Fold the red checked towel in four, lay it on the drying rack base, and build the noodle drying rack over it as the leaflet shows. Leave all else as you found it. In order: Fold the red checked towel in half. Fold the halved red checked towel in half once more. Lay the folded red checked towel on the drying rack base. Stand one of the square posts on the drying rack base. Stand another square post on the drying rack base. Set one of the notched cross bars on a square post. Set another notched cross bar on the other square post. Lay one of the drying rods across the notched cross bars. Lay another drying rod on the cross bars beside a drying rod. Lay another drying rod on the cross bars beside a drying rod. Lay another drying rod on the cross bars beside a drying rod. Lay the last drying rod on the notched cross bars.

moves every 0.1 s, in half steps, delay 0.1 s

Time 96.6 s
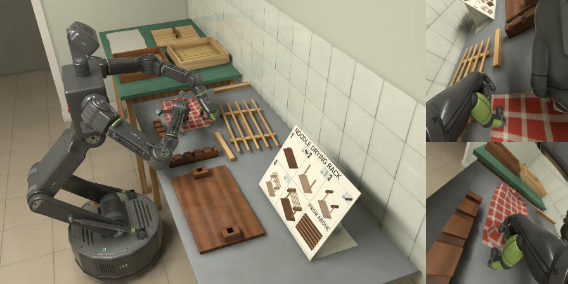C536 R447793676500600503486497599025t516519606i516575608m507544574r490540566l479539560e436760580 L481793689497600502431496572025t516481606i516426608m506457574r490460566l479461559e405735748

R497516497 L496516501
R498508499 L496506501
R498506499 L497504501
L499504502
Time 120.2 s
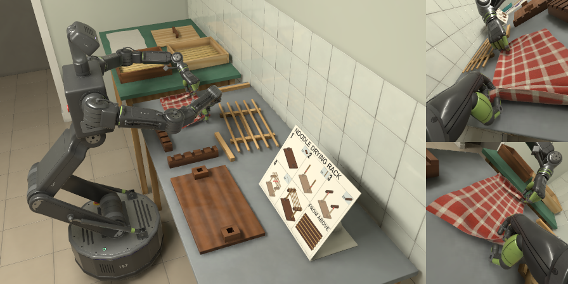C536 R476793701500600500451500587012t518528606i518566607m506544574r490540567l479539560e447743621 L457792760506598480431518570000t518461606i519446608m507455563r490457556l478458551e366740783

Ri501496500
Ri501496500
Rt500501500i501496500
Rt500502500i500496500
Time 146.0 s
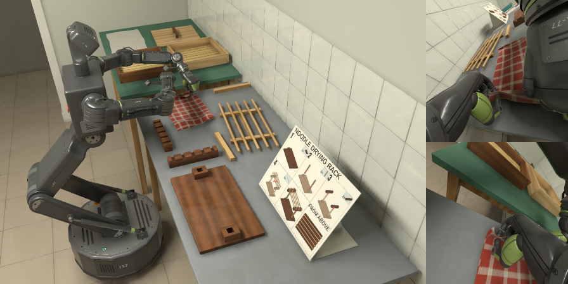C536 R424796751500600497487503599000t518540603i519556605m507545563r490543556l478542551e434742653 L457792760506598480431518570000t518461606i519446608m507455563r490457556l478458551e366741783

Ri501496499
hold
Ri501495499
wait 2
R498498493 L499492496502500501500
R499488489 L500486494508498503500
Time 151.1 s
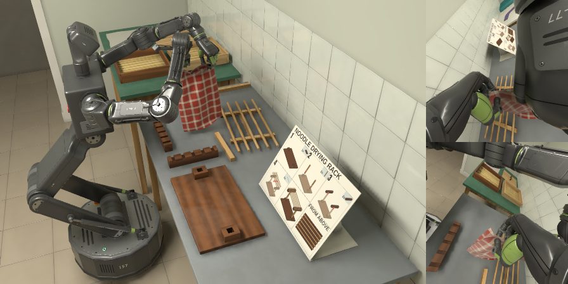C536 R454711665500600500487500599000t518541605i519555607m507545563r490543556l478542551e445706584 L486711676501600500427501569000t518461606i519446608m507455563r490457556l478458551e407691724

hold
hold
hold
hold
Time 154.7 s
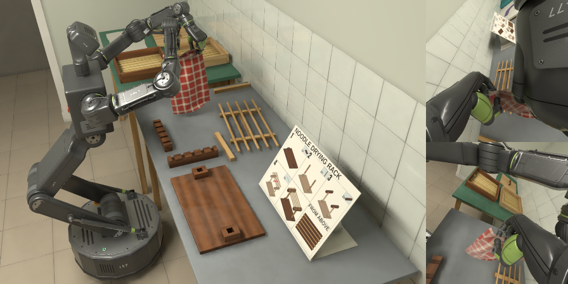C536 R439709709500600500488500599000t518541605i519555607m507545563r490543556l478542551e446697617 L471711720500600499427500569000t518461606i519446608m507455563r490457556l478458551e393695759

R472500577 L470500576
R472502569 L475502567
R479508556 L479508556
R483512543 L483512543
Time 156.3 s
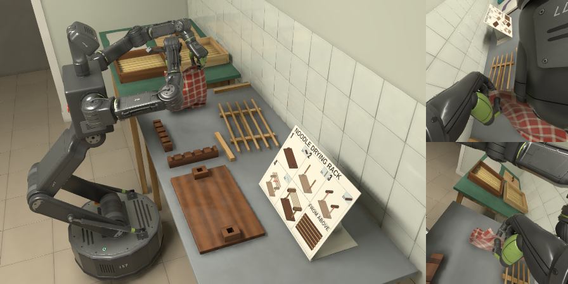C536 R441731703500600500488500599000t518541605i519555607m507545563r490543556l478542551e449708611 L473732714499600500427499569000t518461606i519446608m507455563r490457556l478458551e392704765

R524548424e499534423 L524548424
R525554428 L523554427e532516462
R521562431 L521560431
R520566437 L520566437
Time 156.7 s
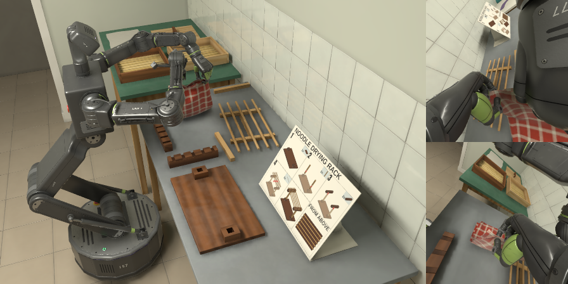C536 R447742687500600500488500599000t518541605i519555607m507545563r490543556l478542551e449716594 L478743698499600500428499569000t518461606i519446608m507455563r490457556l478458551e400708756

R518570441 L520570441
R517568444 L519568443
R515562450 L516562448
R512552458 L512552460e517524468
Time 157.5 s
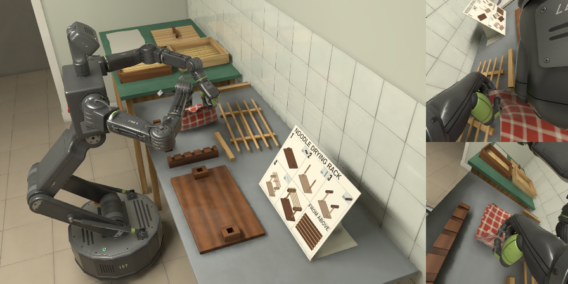C536 R453765668500600500488500599000t518541605i519555607m507545563r490543556l478542551e442730573 L485766679499600500428499569000t518461606i519446608m507455563r490457556l478458551e409718742

hold
hold
hold
R497500509 L495498509498500499500
R492502523498502499500 L491502520494502498500
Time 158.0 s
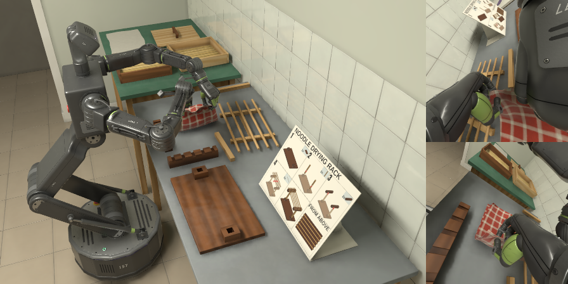C536 R453765668500600500488500599000t518541605i519555607m507545563r490543556l478542551e442730573 L485766679500600500428500569000t518461606i519446608m507455563r490457556l478458551e409718742

R486506540494504498500 L486506540491504497500
R483510556492506497500 L483508556489506496500
R478516571491506497500 L480514569487508495500
R475520578491506497500e525494582 L478520575483508494500
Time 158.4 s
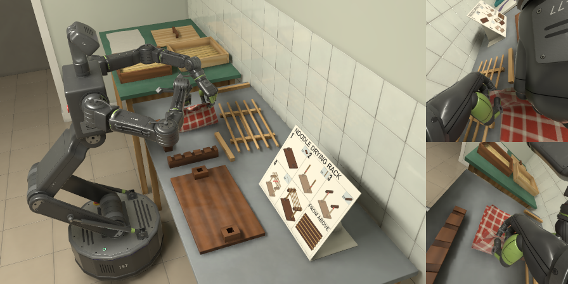C536 R451767678501600496491504600000t518541605i519555607m507545563r490543556l478542551e445730581 L483768688502600493430506571000t518461606i519446608m507455563r490457556l478458551e405722750

R475528578491506497500e520494585 L478528575481506494500e454546560
R477534574489504496500 L477534573480504495500e452546553
R478538571489502496500 L479538569480502495500
R477542566489502496500 L481542568479500495500
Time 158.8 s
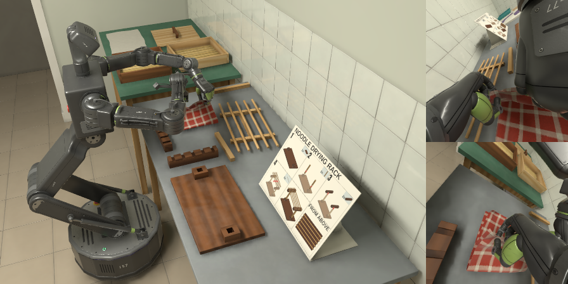C536 R446774694503599487494513599000t518541605i519555607m507545563r490543556l478542551e450729599 L478775703506598479433519572000t518461606i519446608m507455563r490457556l478458551e395732763

R479540562491500495500 L483542562480500495500
R482540557491500495500 L483542556482500496500
R484538552492500497500 L484538547487500495500
R485534544492500497500 L488534542489500496500
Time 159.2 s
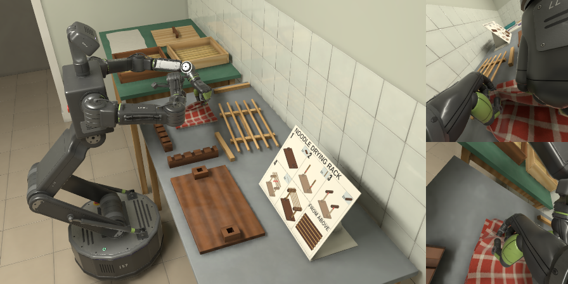C536 R443782706505598480495520598000t518541605i519555607m507545563r490543556l478542551e450732617 L475783715509594467434530569000t518461606i519446608m507455563r490457556l478458551e386744770

R486528533494500498500 L490528535490500499500
R491520526496500499500 L491522526492500499500
R494514519 L494514517
R494508511 L495510509498500499500t501493496
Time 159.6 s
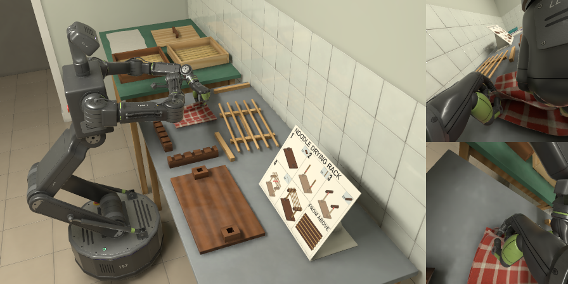C536 R440789714506597475496525597000t518541605i519555607m507545563r490543556l478542551e447734628 L473789723511591460435537566000t518461606i519446608m507455563r490457556l478458551e381750771

R497502503t501502499i501497498m500499503r500499502l500499501 Lt501497498i501503498m500500502r500501502l500501501
Rt500494501i499504500m500498507r500499504l501498505 Lt500504499i500496499m500500504r500502506l501502505
Rt500489502i499508501m500499506r500497507l500499505 Lt500509502i499490500m500503509r500504507l500501505
Rt500489503i499509501m500500505r500498507l501499507 Lt499510501i498490501m500502508r500502507l501502507
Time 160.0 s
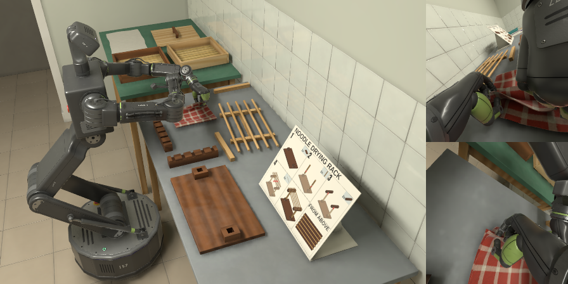C536 R440790716506597475496525597000t518538605i518558607m507543567r490542559l478540554e447735630 L472791724511590459435538566000t518463605i519444607m507456566r490459560l478460554e380752771

Rt500494501 L498498499t500506501m500500506
Ri500502500m499500505l501499503 Lr500500502
Rr500500502 Lr500500501l500500501
Rr500500501
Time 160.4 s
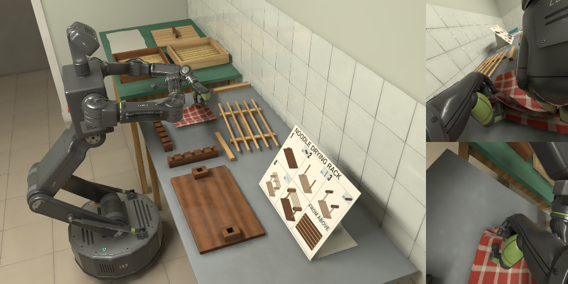C536 R440790716506597475496525597010t518530607i518565608m506543573r490540565l479539559e447735630 L472791724511590459435538566010t518471607i517435608m507457574r490460565l479461559e380752771

Rm500500501
hold
R497498503504500501500e499496502 L497496503508500501500e502484505
R495498513508500501500 L496496511516500503500
R493498521514500503500 L493496521525500507500
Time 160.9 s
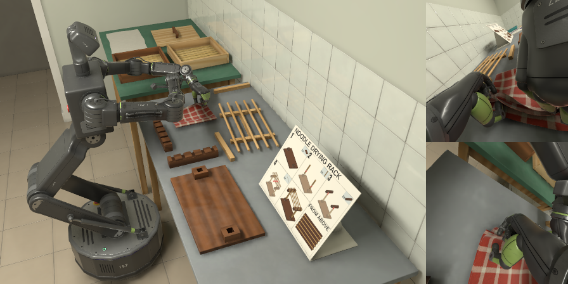C536 R440790717506597477495524597010t518529607i518565608m506543574r490540566l479539560e447735630 L472791725510592462434535567010t518471607i517435608m507457574r490460566l479461560e380750772

R490498528518500504500 L491498526533500509500
R490496528518500504500 L490494528535500510500
R490490528518500504500t499494500i499505500 L491490526533500509500t499506500i499495500
R493474521513500505500t497488501i498512500 L493472521523500506500t497513500i498488499
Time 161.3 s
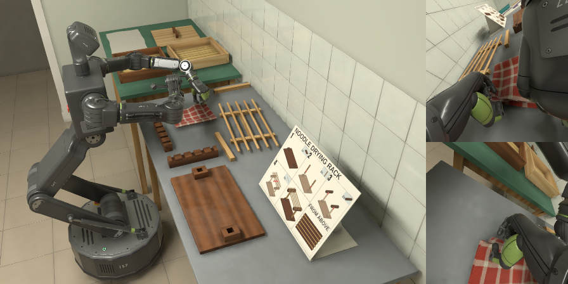C536 R438790724503599488495512599010t518529607i518565608m506543574r490540566l479539560e446737630 L470791732504599484433514573010t518471607i517435608m507457574r490460566l479461560e381742774

R496456511t498490500 L495454513512500502500t498510500
R496454505t499493500 L496452505t499507500
R496462501 L496462501502500501500i500498500e503476503
R498478499t501498500 L499478497
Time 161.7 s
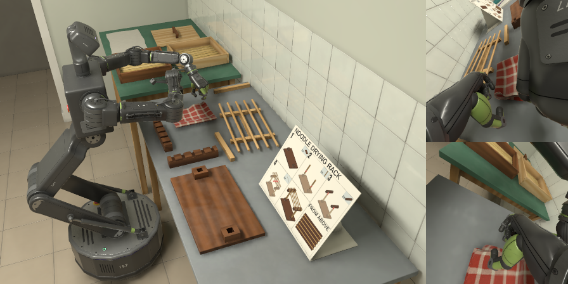C536 R437782727501600493495507600028t515517607i516577608m506543575r490540566l479539560e446736631 L469783736502600492433507574028t516483607i516423607m507456574r490460566l479461560e382736775

hold
hold
hold
hold
hold
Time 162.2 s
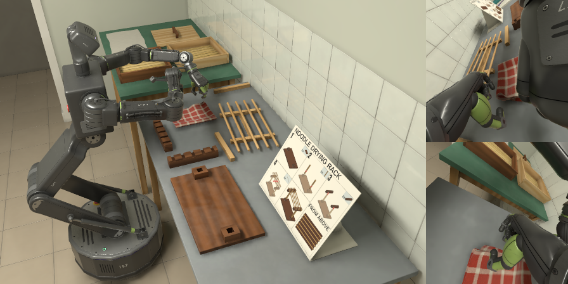C536 R437781727501600493495508600029t516516607i516577608m506543575r490540566l479539560e446734631 L470782736502600493433507574029t516484607i516423607m507456574r490460566l479461560e382734775

R499498496 L499496496
R500498494
L499498496
L499498496
hold
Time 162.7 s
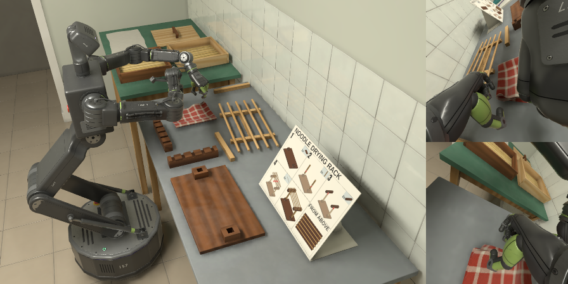C536 R437781726501600493495508600029t516516607i516577608m506543575r490540566l479539560e446735631 L470782735502600493433507574029t516484607i516423607m507456574r490460566l479461560e382734775

hold
R500498487503500499500 L500496487
R504498476504500499500 L504496476502502501500
R510498457506498502500 L510496457506502502500
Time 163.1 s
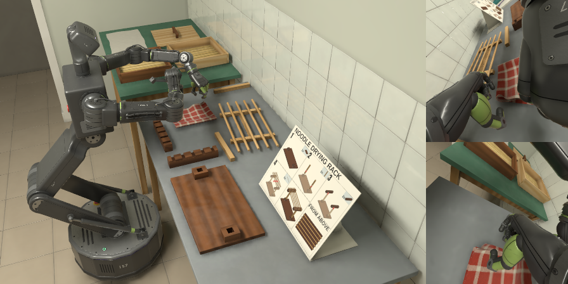C536 R437781726502600493495507600029t516516607i516577608m506543575r490540566l479539560e447735630 L470782734502600492433507574029t516484607i516423607m507456574r490460566l479461560e382734775

R514498439506498502500 L514496439508502503500
R518498422508498501500e511506417 L518496422508502503500
R520500412510498501500e507506399 L520496412509502503500
R520502410508498503500 L520498410509502503500
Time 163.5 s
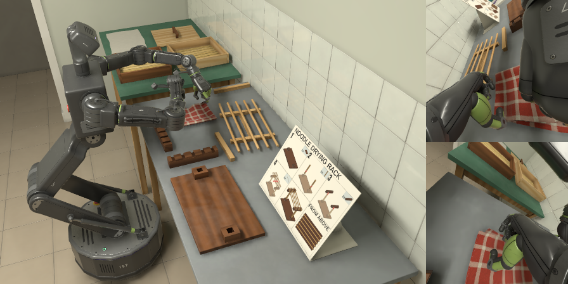C536 R440781714501600498494502600029t516516607i516577608m506543575r490540566l479539560e449737616 L473781723500600497434502575029t516484607i516423607m507456574r490460566l479461560e389732770

R520506416506498502500 L520502416
R519510426504498501500 L517508426504500501500
R516514436504498501500 L514514435504500501500e532496456
R511514449 L511514449
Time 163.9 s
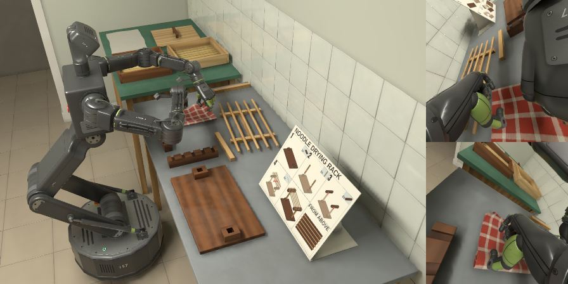C536 R446783694500600504492496600029t516516607i516577608m506543575r490540566l479539560e448739596 L478783703497600502435497576029t516484607i516423607m507456574r490460566l479461560e399731759

R507514460 L509512461
R505508474 L505508474
R503506484 L503504486
L500500494
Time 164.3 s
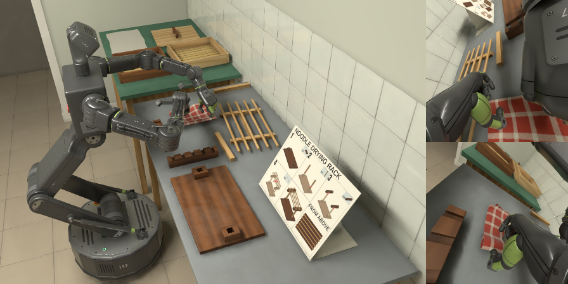C536 R447786686500600505492496600029t516516607i516577608m506543575r490540566l479539560e446741586 L480785695497600503435496576029t516484607i516423607m507456574r490460566l479461560e403731753

hold
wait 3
L497498503
R497498501
R497498503
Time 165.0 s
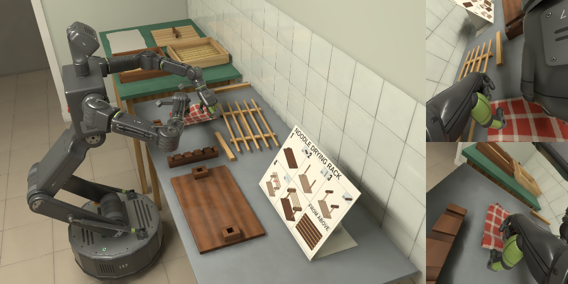C536 R448786686500600504492496600029t516516607i516577608m506543575r490540566l479539560e445741585 L480786695498600503435496576029t516484607i516423607m507456574r490460566l479461560e404732752

L497498501
hold
hold
R500500500 L501500504
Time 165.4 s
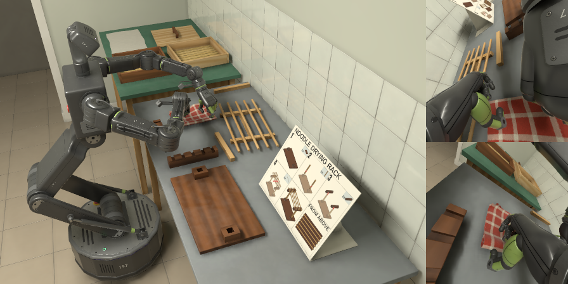C536 R448786686500600504492496600029t516516607i516577608m506543575r490540566l479539560e445741586 L480786695498600503435496576029t516484607i516423607m507456574r490460566l479461560e404732752

R504502499 L504502508
R508504501 L509504511
R510506501 L512506515
R509506503 L510506514
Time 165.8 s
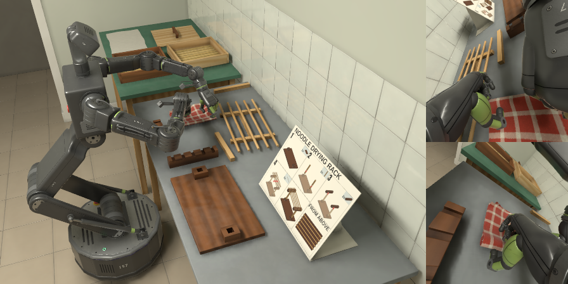C536 R449787686500600504492496600029t516516607i516577608m506543575r490540566l479539560e445741586 L482787697498600503435496576029t516484607i516423607m507456574r490460566l479461560e404732752

R506502502 L505502510
L502500505
R498498499
hold
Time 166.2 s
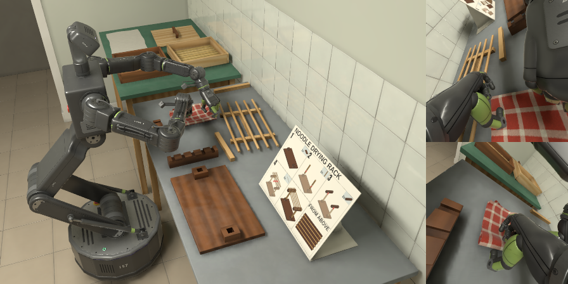C536 R451788687500600504492496600029t516516607i516577608m506543575r490540566l479539560e445742586 L484788699498600503435496576029t516484607i516423607m507456574r490460566l479461560e404733751

hold
R498506499 L497504501
R498520499 L497518501
R500532500 L497530501
R497534501 L498534499
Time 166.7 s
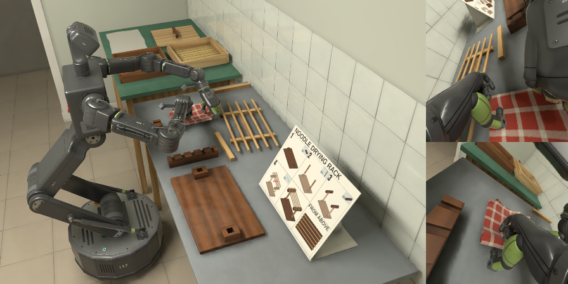C536 R451791686500600504492496600029t516516607i516577608m506543575r490540566l479539560e445743586 L484791699498600503435496576029t516484607i516423607m507456574r490460566l479461560e404734750

R497526501 L498526499
R497516501 L498514499
R498510499i500501500 L497506501
R498508499 L499504502
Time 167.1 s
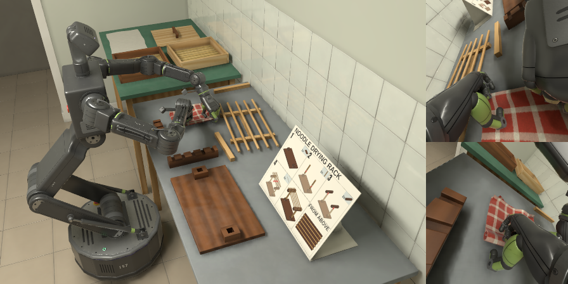C536 R451795687500600505492495600029t516516607i516577607m506543575r490540566l479539560e444745587 L483796699498600503435496576029t516484607i516423607m507456574r490460566l479461560e404738749

R498506499t499500500 L499506502
L497506501
R497504501t499502500i500499501 L497508503t500499500i500501500
R497504503t500504500i500497500m500500498r500500499l500500499 L496508505t500496499i500504499m500500499r500499499l500500499
R498504506t501507499i501494499m500500497r500500497l500500497 L494506506t500498500i500501500m500500501r500499500l501500500
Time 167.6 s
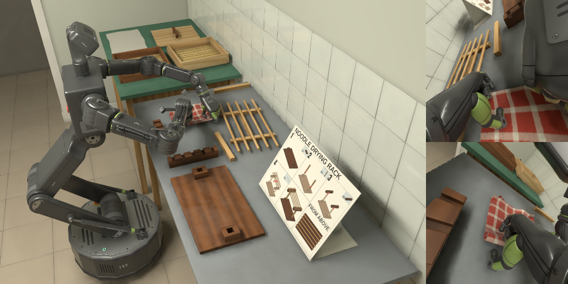C536 R451795687500600504492496600029t516516607i516577607m506543575r490540566l479539560e444745587 L484796699498600503435496576029t516484607i516423607m507456574r490460566l479461560e404738749

R498504506t501508498i501493498m500500497l501500497 L494506506t500497500i500503500m500500499l500500499
R496502505t501505499i501495500m500500497r500500497 L494504506t500496500i500504501m500500501r500500501l500500501
R496502505t501505499i501495500m500500497r500500497l501501497 L494504506t500497500
R496500505m500500497r500500497 L494504506i500505500
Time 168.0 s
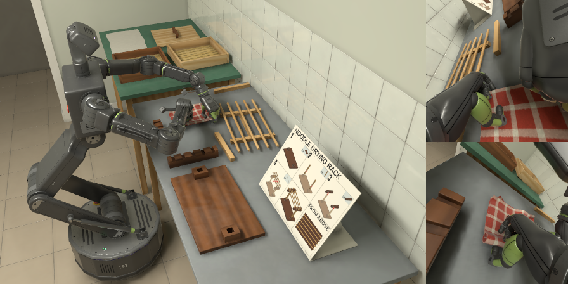C536 R451795688500600504492496600017t517525605i517570605m506543571r490540563l479539557e445746588 L483797700498600503435496576022t517479606i517427607m507456574r490459566l478461559e403738750

R494502504t500505499i500495500m500500497r500500497l500500498 L494504506t500498501
R494504504t500504500i500495500m500500497r500500497l500500498 L494504506t500495501i500505500
R496504505t500504500i500495500m501500497l500500498 L494504506t500497501
R496504505t501504499i501495500m501500497r500501498l500501498 L494506506t500498501i501504501
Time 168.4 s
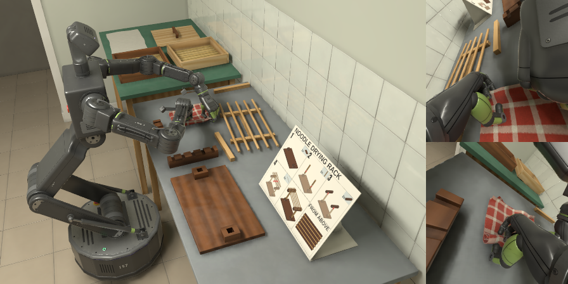C536 R451795689500600505492495600011t517529605i518566605m506544567r490540560l479540554e445746589 L482797701498600503435496576017t517476605i517432607m507457574r490459566l478461560e403738751

R494504504t501505499 L496506507t500498501i500504500
R494504504t501505499i500495500m500501498l500501499 L495506509t500498501i501505500
R494504504t501505499i500495500r499501499l500501499 L493506508t499497501i500505500
R496506507t501505498 L493506508t499497501i500505500
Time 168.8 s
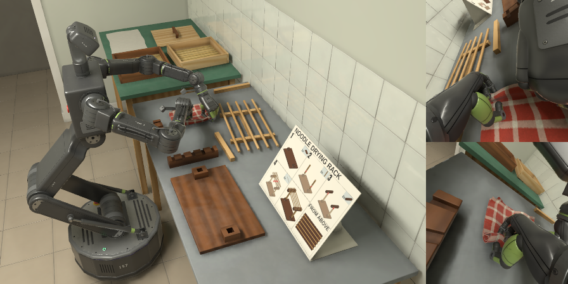C536 R450795690500600505492495600006t517532605i518562605m507544564r491540557l479541552e445746590 L482797702498600503435496576011t518472606i518436608m507457574r490459566l478461560e402739752

R494506506t501506498i500496500r499502499 L493506508t499497501i500505500
R494504504i500496500 Lt499497501i500505500
Rt501506498 Lt500497501i501505500
R496506501i501496500 Lt500499500i501502499l500500499
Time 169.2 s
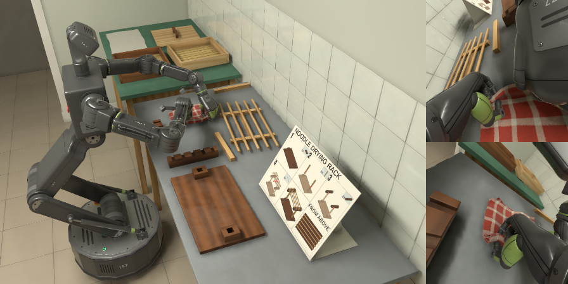C536 R450795692500600505492495600002t517535605i519558604m507545563r490542556l478542551e445746591 L481797702498600503435497576004t518468606i518441608m507457574r490459566l478461560e401739753

Rt502506498 Lt500496498i501505497m500500498r500500498l501499498
Lt500493497i501508495m500500497r500500497l501500497
Rt502506497i500496500 Lt500493498i501508496m500500497r500500497l501500497
Rt502507497 Lm500500497r500500497
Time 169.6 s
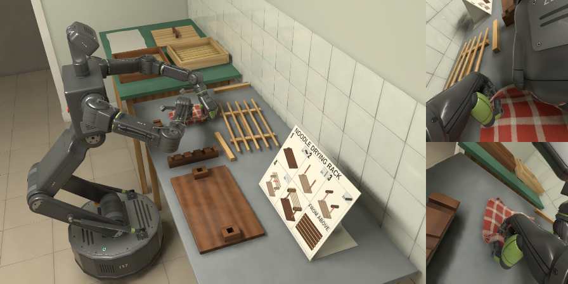C536 R450795692500600505492495600001t517535605i519558605m507545563r490542556l478542551e445746591 L481797703498600503435496576000t518465604i519444607m507457572r490459564l479461558e401739753

Ri500496500 Li501506498m500500497r500500497l501500497
Lt500496499m500500497r500500497
Lt500495499m500500497r500500497l500500498
Ri501496500 Li501506497m500500497r500500497l500500498
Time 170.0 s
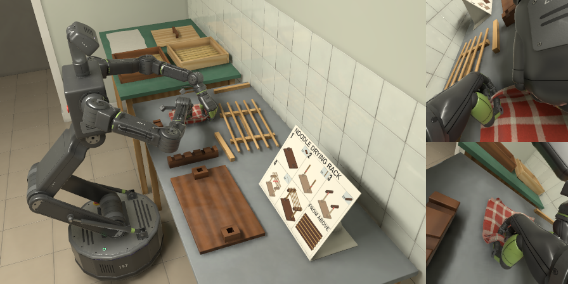C536 R450795692500600505492495600000t517535605i519557605m507545563r490542556l478542551e445746591 L481797703498600503435496576000t518463604i519446607m507456568r490460560l479461554e401739754

Lm500500497l500499498
R494504498 L498502506i501507497m500500497r500499498
R494500500 L496496505l500499499
R496492501t502507497i500495499 L496488505m500499498l500499499
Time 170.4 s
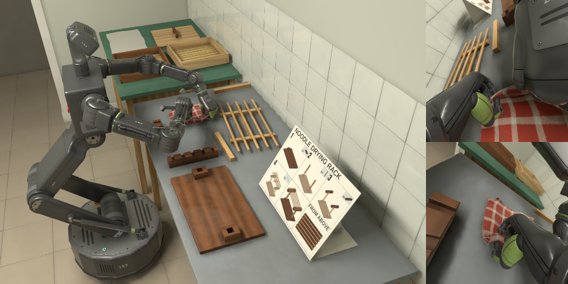C536 R450795692500600505492495600000t517536606i519557605m507545563r490542556l478542551e445746591 L481797703498600503435497576000t518462604i519446607m507456565r490460558l479460552e401739754

R495480502 L496476505t501494498r499499499
R494464504t501507497 L496464507l500499499
R495450509i501496499 L493448508r499499499
R494438513498500499500t501505498 L492436512i501507496r500499499
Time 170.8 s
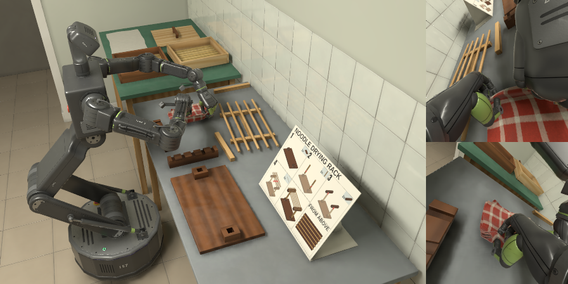C536 R450791692500600504492496600000t517539605i519555605m507545563r490542556l478542551e446744592 L480793704498600503435496576000t518462604i519447607m507455563r490458557l478459551e401737755

R492428518496500499500t501505498i501495499 L488430515499500497500
R492422523496500499500t501506497 L489424520
R491418526496500501500 L487416525496500499500r500499500e488460521
R488412528496500501500t501507497i500495498 L486412529e487458521
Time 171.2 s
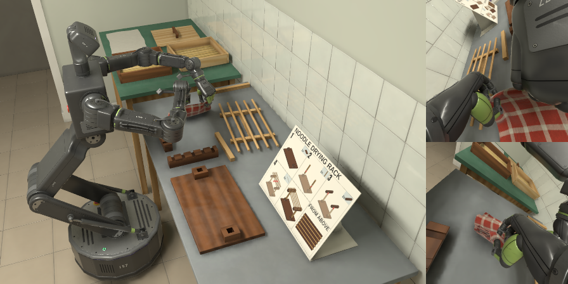C536 R449775697500600502492498600000t517539605i520554606m507545563r490542556l478542551e448737597 L479776708499600502434498576000t518462605i519447607m507455563r490458556l478458551e399731760

R487408532496500501500e510442546 L487408532498500499500e489460520
R485408531e508442543 L484408528e488462517
R477414524498500499500i501494497 L475412523e484462516
R467424510 L465422509500500500500e482462517
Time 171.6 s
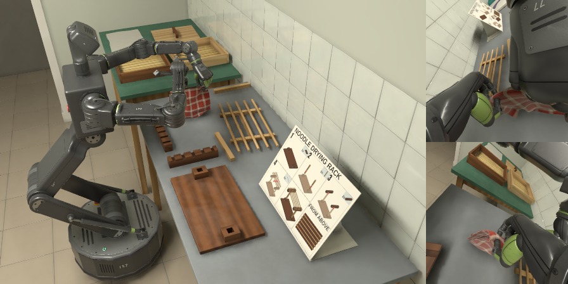C536 R446756703500600499492501600000t517539606i519555607m507545563r490542556l478542551e451726606 L476757715500600500434500576000t518462605i519447607m507455563r490457556l478458551e395721764

R455436491 L455436491
R444452472 L444452472
R436472453 L435470455
R433484443 L432482445
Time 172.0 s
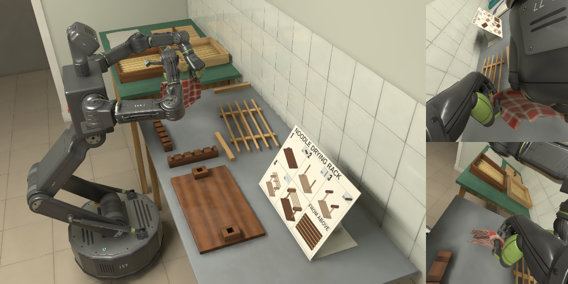C536 R437744702500600499492501600000t517539606i519555607m507545563r490542556l478542551e450718607 L467746713500600500434500575000t518462605i519447607m507455563r490457556l478458551e391715769

R440490448 L440488448500502500500
R451494458e496488467 L451492458
R465498471e497490478 L466496469
R481498483 L479498482
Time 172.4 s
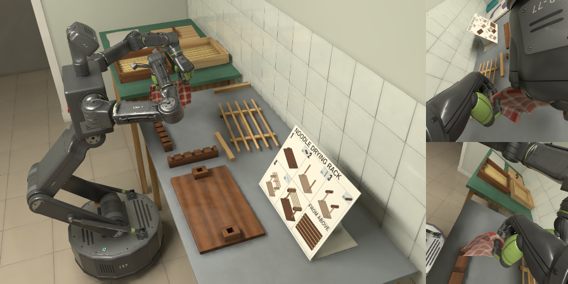C536 R423742690500600499492501600000t517539606i519555607m507545563r490542556l478542551e450716599 L454742701500600500435500576000t518462605i519447607m507455563r490457556l478458551e387713771

R490498492
hold
R498498499
hold
